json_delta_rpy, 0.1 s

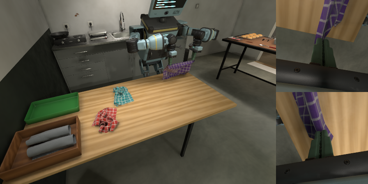R 448 -93 189, 0 5 -100, 100 0 0, 2. L 444 155 189, -1 -6 -100, -100 0 1, 2. Base. Camera 1365 -726 681, -76 27 -59, 36 93 -4

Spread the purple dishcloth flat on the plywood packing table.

{"right": {"position": {"x": 8.6, "y": 0.2, "z": -7.0}, "grip": 0.03}, "left": {"position": {"x": 9.5, "y": -0.1, "z": -7.2}, "grip": 0.00}}
